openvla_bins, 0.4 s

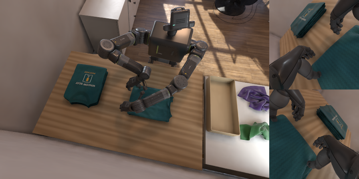R 1 -8 1114, 14 39 91, -99 15 9, 63, tips 15 7 124, 21 85 126, 4 86 125, -13 86 122, -27 89 109. L -40 143 1047, 12 44 89, 91 30 -28, 63, tips 15 -8 124, 21 -86 125, 4 -86 125, -12 -86 122, -28 -88 109. Base. Camera 1070, -1 -40 -92

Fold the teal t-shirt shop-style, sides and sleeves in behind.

127 136 140 128 122 123 167 128 128 128 128 128 128 128 128 128 128 128 128 128 128 128 127 133 142 131 127 134 168 128 128 128 128 128 128 128 128 128 128 128 128 128 128 128 128 128 128
